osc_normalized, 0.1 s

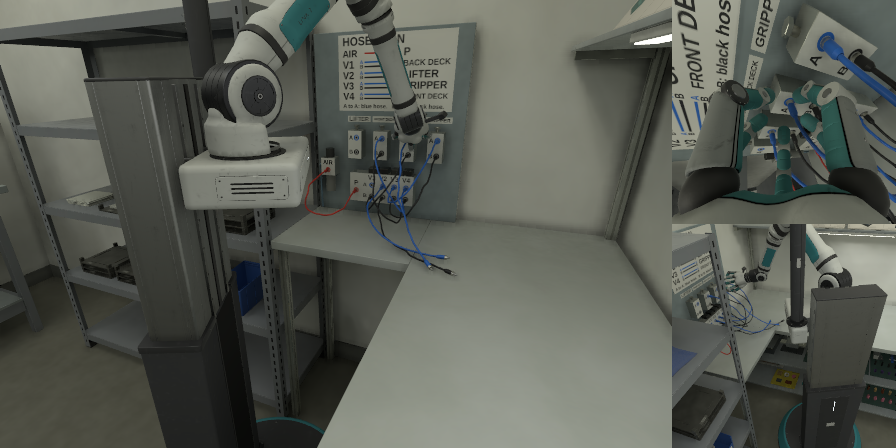R 498 558 348, 24 93 -29, -60 -10 -80, 45, tips 0 -31 147, 29 -10 147, 18 25 147, -18 25 147, -29 -10 146. Base. Camera 224 -713 530, 1 93 -37, 100 -2 -2

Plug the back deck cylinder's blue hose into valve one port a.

[0.030, -0.093, 0.080, -0.002, 0.030, -0.067, 0.42, 0.000, 0.000, 0.000, 0.000, 0.000, 0.000, 0.000, 0.000, 0.000, 0.000, 0.000, 0.000, 0.000, 0.000, 0.000, 0.000, 0.000, 0.000]
